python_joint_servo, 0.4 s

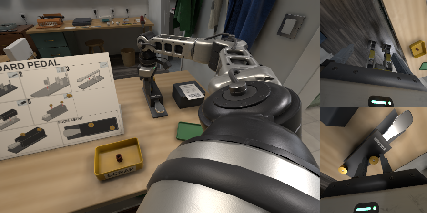R joints 64 80 -65 77 -94 88 -20, 402 -553 74, 0 0 -100, -28 96 0, 35. L joints 132 43 -102 107 -56 98 -117, 367 168 315, 0 0 -100, 0 -100 0, 110. Torso joints 387. Base. Head -61 40. Camera 81 -74 449, 37 -67 -64, -87 -49 0
right.servo_j([1.109, 1.394, -1.141, 1.338, -1.643, 1.528, -0.352])
right.gripper.move(0.035)
left.servo_j([2.305, 0.758, -1.776, 1.867, -0.978, 1.716, -2.042])
left.gripper.move(0.110)
torso.move(0.387)
base.move(0.000, 0.000, 0.000)
head.move(-1.064, 0.697)

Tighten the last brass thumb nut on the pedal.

right.servo_j([1.094, 1.395, -1.123, 1.340, -1.646, 1.528, -1.229])
